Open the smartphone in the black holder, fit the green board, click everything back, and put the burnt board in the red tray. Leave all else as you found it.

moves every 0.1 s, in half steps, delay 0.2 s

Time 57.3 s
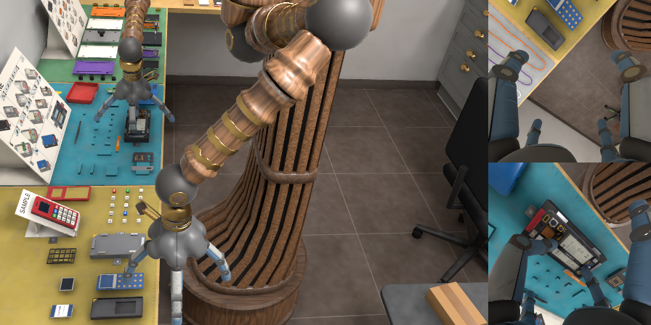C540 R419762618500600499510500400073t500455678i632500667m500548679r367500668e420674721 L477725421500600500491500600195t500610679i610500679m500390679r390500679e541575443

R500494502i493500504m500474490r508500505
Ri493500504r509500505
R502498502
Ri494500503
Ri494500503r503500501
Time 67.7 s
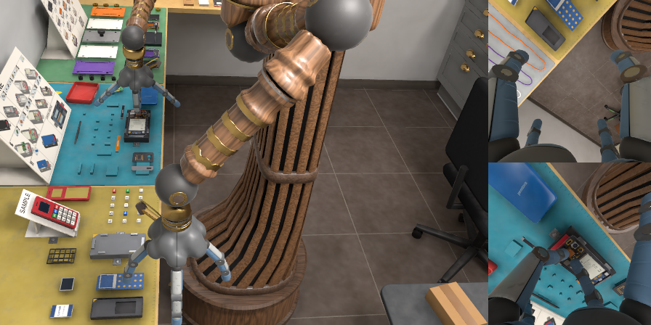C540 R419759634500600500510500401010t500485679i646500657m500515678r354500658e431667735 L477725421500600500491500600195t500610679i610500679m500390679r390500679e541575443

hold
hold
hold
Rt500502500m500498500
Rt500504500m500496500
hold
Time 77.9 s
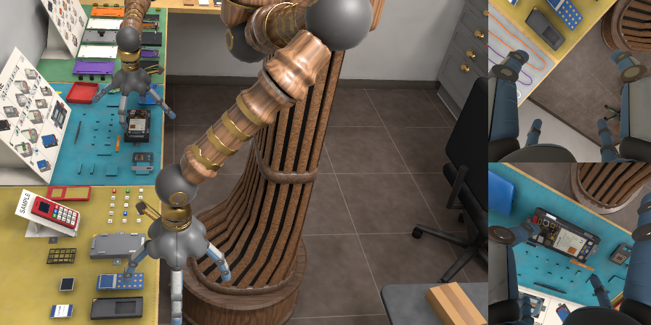C540 R419752616500600500478500403148t500414679i646500657m500581679r354500658e422677721 L477725421500600500491500600195t500610679i610500679m500390679r390500679e541575443

R506500514502520500500t500508500m500488500
R506500514500520500500t500508500m500488500e510504510
R506500514500520500500t500508500m500488500e512504510
R508498516500518500500t500511500m500488500
R508500516500518500500t500512500m500488500
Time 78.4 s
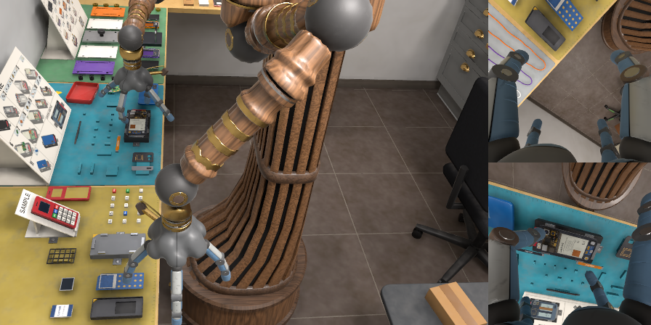C540 R420752619500600501459501409118t500425679i646500657m500564679r354500658e426680723 L477725421500600500491500600195t500610679i610500679m500390679r390500679e541575443

R509500518500520500500t500512500m500487495
R509500518500520498500t500512500m500487490
R507500518500520498500t500512500m500489488
R508500516502520500500t500512497m500489488
R508502516502520500500t500512492m500489493
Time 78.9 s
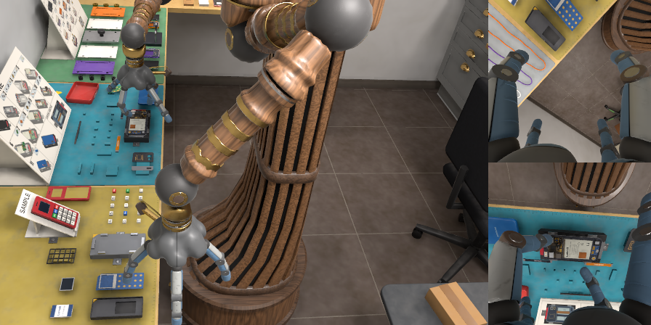C540 R422752624501600501441501419079t500444679i646500657m500542674r354500658e431682727 L477725421500600500491500600195t500610679i610500679m500390679r390500679e541575443

R508502516500520500500t500511489m500489496
R506502516500520500500t500510489m500493499
R506504516500520500500t500513491
R506506514500520500500t500510495
R506506514500520500500t500507498m500499500
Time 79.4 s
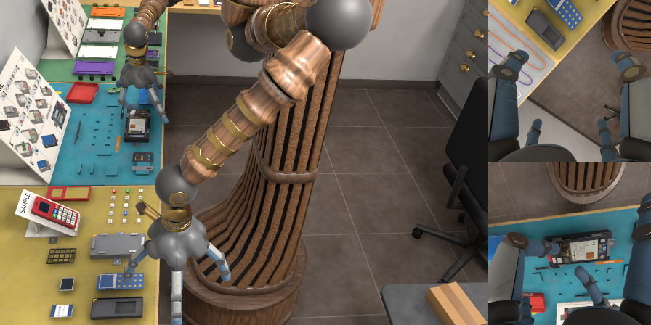C540 R424752628501600501426502432044t500463668i646500657m500526663r354500658e437686730 L477725421500600500491500600195t500610679i610500679m500390679r390500679e541575443

R506506512502520500500t500504500
R504506510502520500500t500495501i498500501m500495497r501500501
R504506508500520500500t500493500i499500500m500499500r499500500
R504506508500520500500t500500499i501500499m500501500
R504506508500520500500t500505498i501500499m500499500r501500500
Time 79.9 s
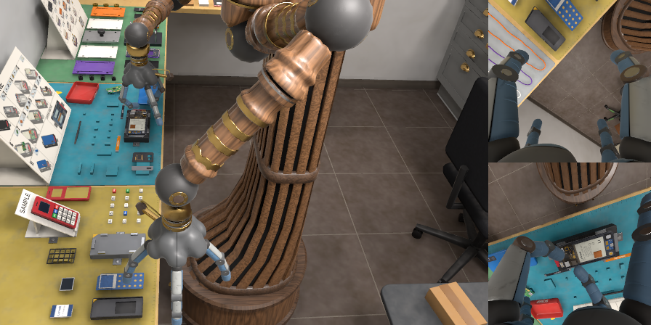C540 R425754631502600502415502448032t500473664i645500658m500524663r354500658e443690732 L477725421500600500491500600195t500610679i610500679m500390679r390500679e541575443

R502506508500520500500t500511496i497500503m500492495r504500503
R502506506500520500500t500504500i500500501m500501500r499500499
R502506504500520500500t500502499i499500501m500498498r497500497
R502506502500520500500t500498502i502500498m500505503r492500493
R504506502500520500500r495500496
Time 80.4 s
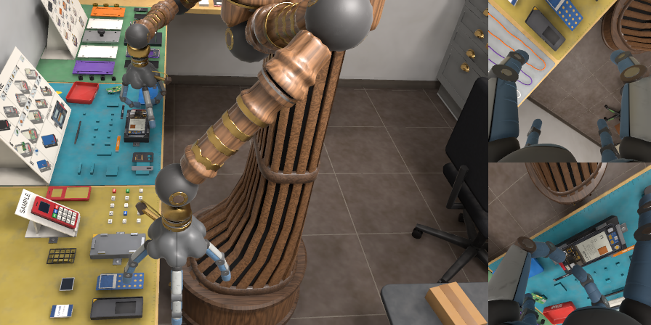C540 R425756632503600501406503466023t500477661i644500659m500519660r360500663e448694732 L477725421500600500491500600195t500610679i610500679m500390679r390500679e541575443

R502504502500520500500r495500496e506510498
R502504504500520500500m500502501e494492502
R502502504500516500500e486482506
R502502502500510500500e486484504
Re492492502
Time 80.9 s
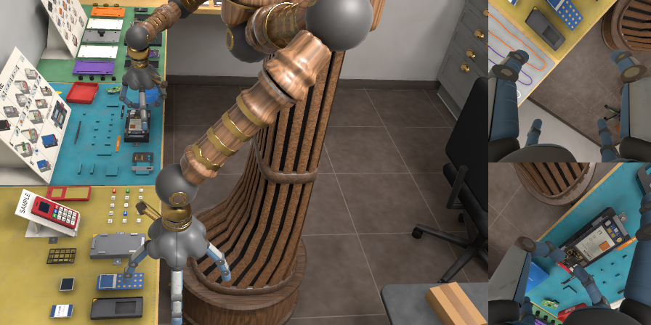C540 R425757632503600501401503485029t500475663i646500657m500524662r355500658e451696732 L477725421500600500491500600195t500610679i610500679m500390679r390500679e541575443

Rr498500498
hold
hold
Rt500505500m500495500r498500498
Rt500510500m500490500
Rt500503498i498500502m500495497r499500499
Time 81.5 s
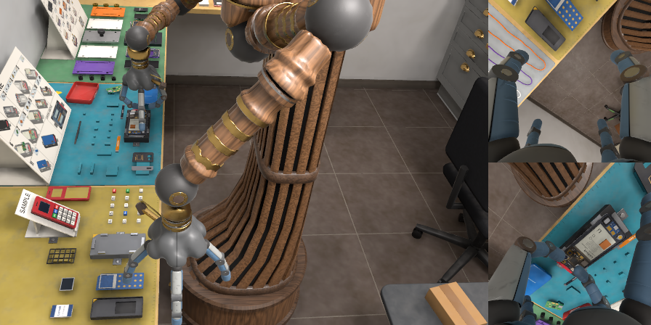C540 R425758632503600501401503489030t500475663i646500657m500525663r356500659e449694733 L477725421500600500491500600195t500610679i610500679m500390679r390500679e541575443

Rt500501500i500500501m500499500r498500498
Rt500503500m500497500
Rt500506498i498500502m500493497r499500499
Rt500501500i500500499m500499500r497500497
Rt500501500i500500499m500499500
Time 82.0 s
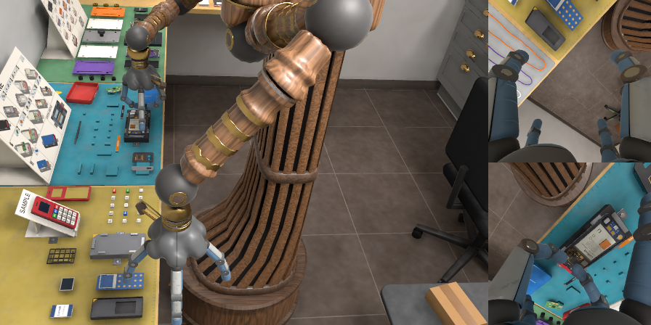C540 R425758632503600501401503489018t500481662i646500658m500519662r357500661e449694733 L477725421500600500491500600195t500610679i610500679m500390679r390500679e541575443

Rt500504498i497500503m500494497r499500499
Rt500501501i502500499m500500502r496500496
Rt500502499i499500501m500497498r497500497
Rt500498502i501500499m500503503r495500496
Ri501500499r497500497
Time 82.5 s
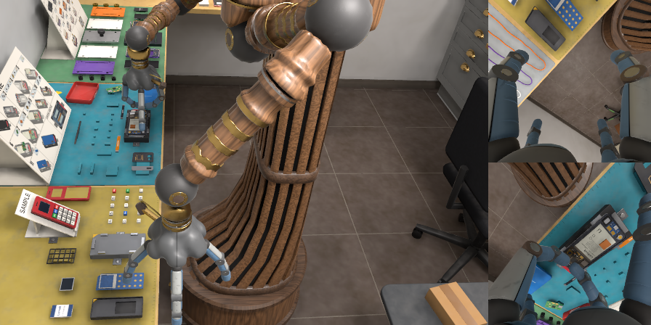C540 R425758632503600501401503489005t500487661i645500659m500512660r359500662e449694733 L477725421500600500491500600195t500610679i610500679m500390679r390500679e541575443

hold
Rr495500496
Rr495500496
hold
Rr496500497
hold
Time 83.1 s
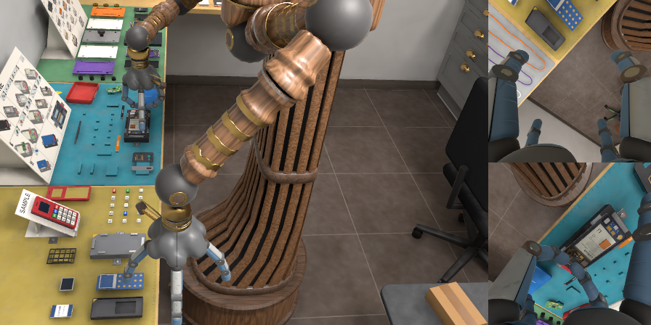C540 R425758632503600501401503489010t500485662i646500658m500515663r357500661e449694733 L477725421500600500491500600195t500610679i610500679m500390679r390500679e541575443

hold
R500510502500502500500
R500520502
R502528502
R502532502
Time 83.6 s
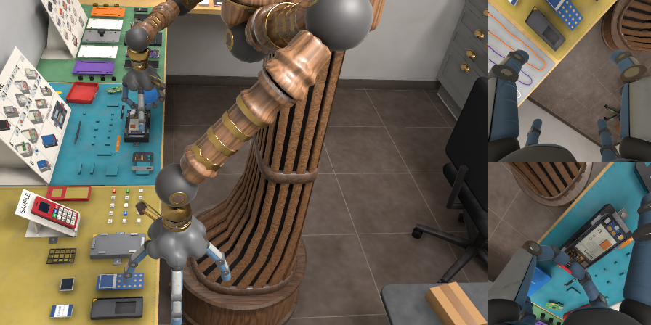C540 R425759632503600501401503490010t500485663i646500658m500515663r355500658e449695733 L477725421500600500491500600195t500610679i610500679m500390679r390500679e541575443

R502528502
R502518502
R502508502
hold
hold
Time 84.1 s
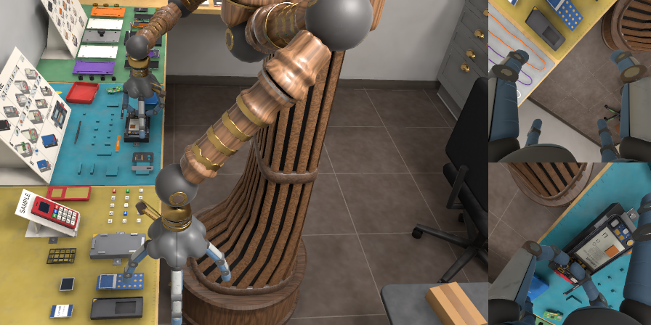C540 R425766632503600501401503490010t500485663i646500658m500515663r355500658e451696732 L477725421500600500491500600195t500610679i610500679m500390679r390500679e541575443

Rt500505500m500495500
hold
Rt500505500m500495500
Rt500499500m500495500
Rt500502498i499500501m500497497
Rt500504496i495500504m500494494r502500502
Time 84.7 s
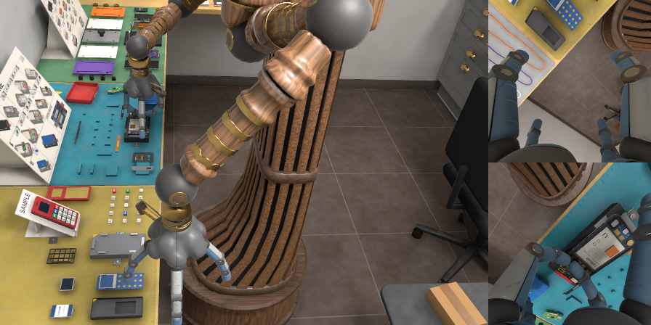C540 R425766632503600501401503490003t500489664i646500658m500511664r355500658e451696732 L477725421500600500491500600195t500610679i610500679m500390679r390500679e541575443

Rt500506495i493500506m500492493r507500506
Ri492500506r510500508
R500498502500506500500i492500506r510500508
R500498502500510500500i492500506r508500506
R502498502500512500500i492500505r508500506
R502500502500512500500i492500505r505500503
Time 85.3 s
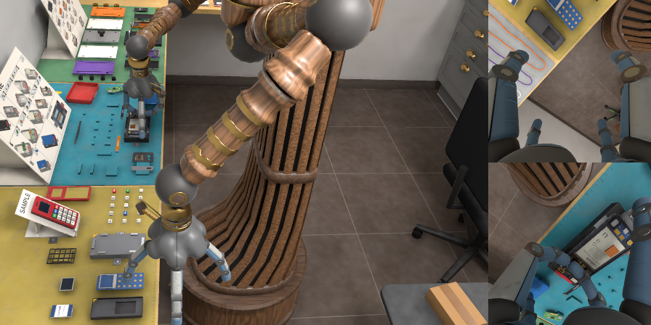C540 R425766632503600501400503492003t500488663i637500665m500511663r364500666e451697732 L477725421500600500491500600195t500610679i610500679m500390679r390500679e541575443

R502500502500508500500i492500505r503500502
Ri492500505r502500501
Ri492500505r504500502
hold
Ri491501505r504500502
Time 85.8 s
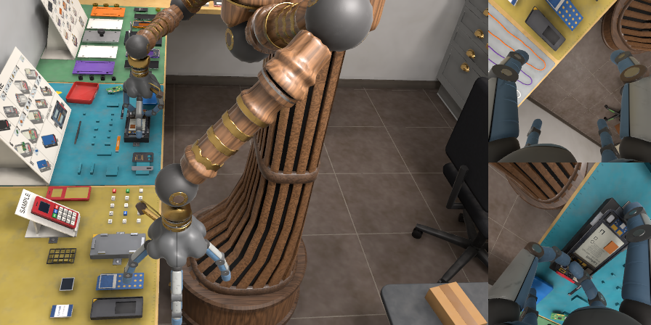C540 R425766632504600500400504500003t500488663i629500670m500511663r371500671e453699732 L477725421500600500491500600195t500610679i610500679m500390679r390500679e541575443

R502498504500494500500r505500502
R502494504500484500500
R502488502502482500500r505500502
R500482502i494499503r505500502
R500474502
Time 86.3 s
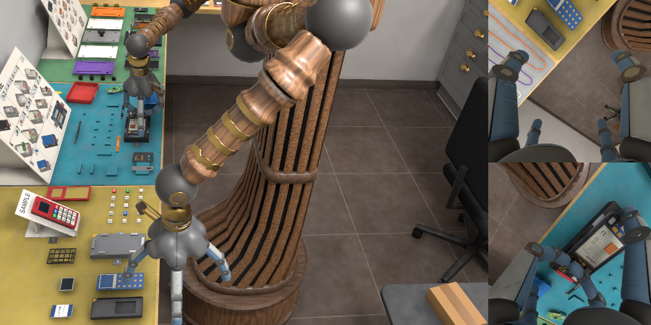C540 R425765632504600499400504494003t500488663i624501673m500511663r379500675e453697733 L477725421500600500491500600195t500610679i610500679m500390679r390500679e541575443

R502470502
R502476502i497500501r502500501
hold
hold
R502498502
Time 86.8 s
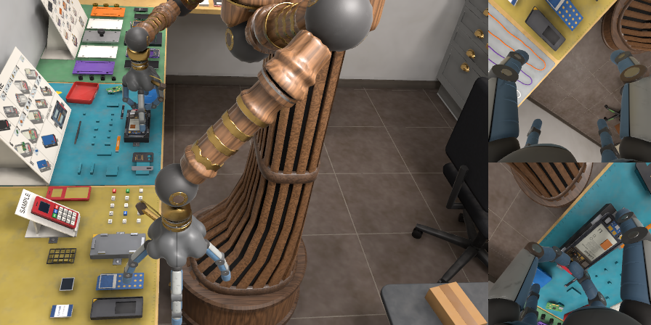C540 R425759633504600501401504490003t500488663i617500677m500511663r384500677e450695733 L477725421500600500491500600195t500610679i610500679m500390679r390500679e541575443

hold
R498500496
R490500488t500505497m500492494
R479502479498500500500m500493495
R471504471
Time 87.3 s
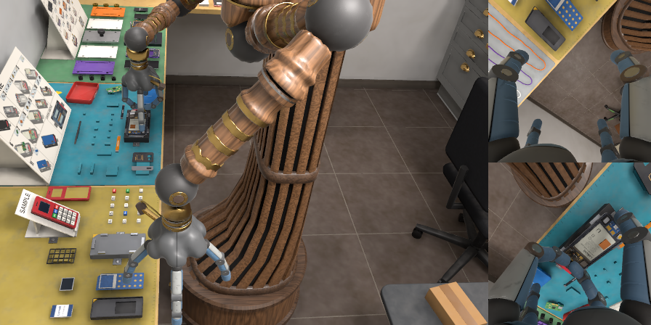C540 R425759632504600501401504490003t500488663i616500677m500511663r385500677e449695732 L477725421500600500491500600195t500610679i610500679m500390679r390500679e541575443

R471508469e467506471
R475516477
R486520486
R496520496
R502516502
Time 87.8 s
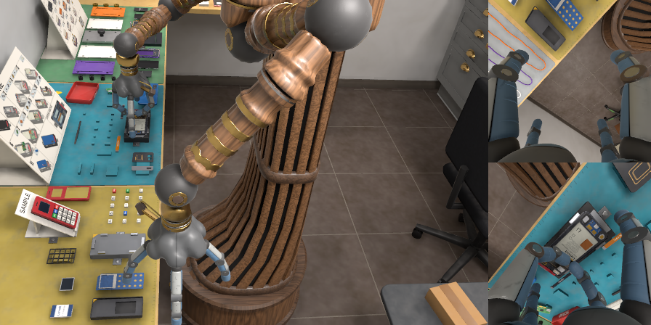C540 R418761625504600500401504490003t500488663i616500677m500511663r385500677e442697725 L477725421500600500491500600195t500610679i610500679m500390679r390500679e541575443

R502510502
R502506502
R502504502
R500502502
hold
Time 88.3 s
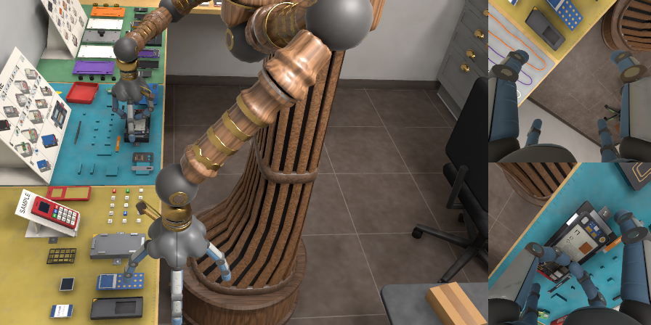C540 R417765624504600500401504490003t500488663i616500677m500511663r385500677e443699724 L477725421500600500491500600195t500610679i610500679m500390679r390500679e541575443

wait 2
Rt500502498m500497498
Rt500501500m500499500
Rt500499500m500501500
Rt500498500m500502500
Rt500497500m500503500
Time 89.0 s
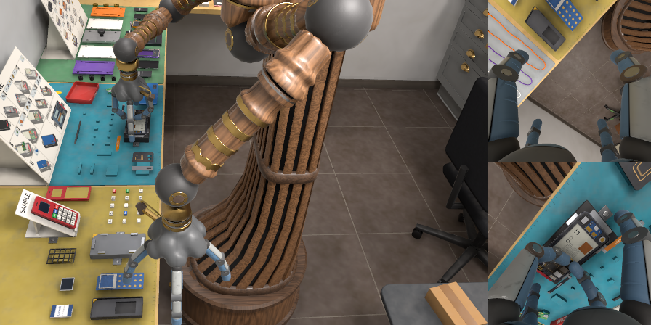C540 R417765624504600500401504490003t500488663i616500677m500511663r385500677e443699724 L477725421500600500491500600195t500610679i610500679m500390679r390500679e541575443

Rt500496500i514500493m500505500r486500493
Ri520500489r483500491
Ri523500486r483500490
Ri516500489r484500489
Ri511500491r486500489
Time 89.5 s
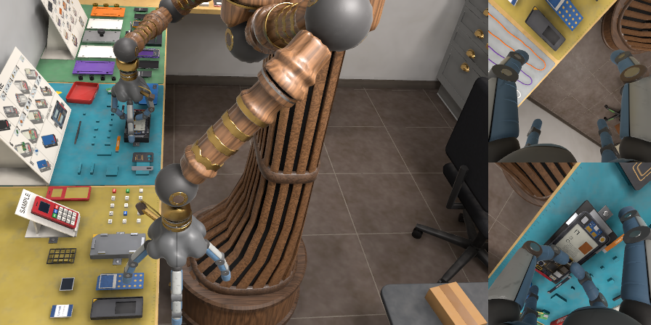C540 R417765624504600500401504490011t500484663i627500672m500515663r374500672e443699724 L477725421500600500491500600195t500610679i610500679m500390679r390500679e541575443

Ri506500494r489500491
Ri503500497
R502498502i503500497
R502494502i503500497r498500499
R502488502
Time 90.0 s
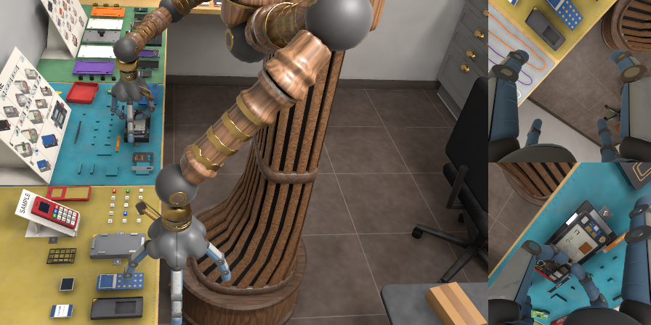C540 R417765624504600500401504490013t500484663i641500662m500517663r356500659e443699724 L477725421500600500491500600195t500610679i610500679m500390679r390500679e541575443

R502482502i503500497
R502480502498494500500i507500494
R502484502498488500500
R504490504500480500500
R504492506500470502500i503500497
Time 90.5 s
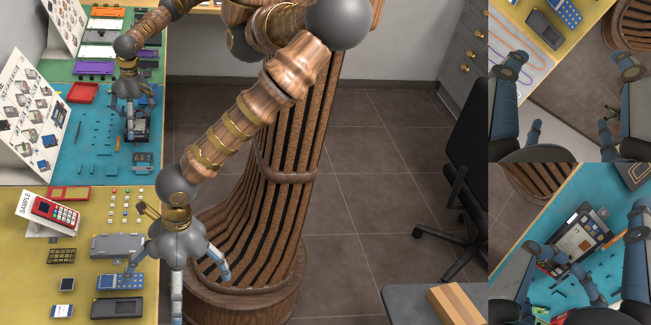C540 R417762624504600499401504489013t500484663i639500663m500517663r354500657e442698725 L477725421500600500491500600195t500610679i610500679m500390679r390500679e541575443

R504492508500464502500
R506490510500462500500
R508490512500462500500
R508492514500464500500
R510496516500464500500e486464514
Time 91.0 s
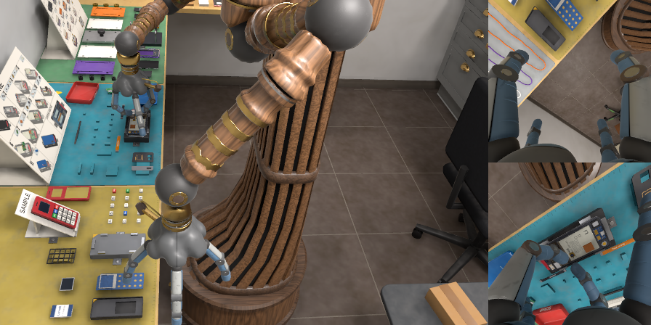C540 R418759625503600500408503461013t500484663i646500658m500517663r354500657e438691727 L477725421500600500491500600195t500610679i610500679m500390679r390500679e541575443

R511496518498464500500e488462516
R511496518498464500500
R513496518500464500500
R511496518500464502500
R510498516498464502500
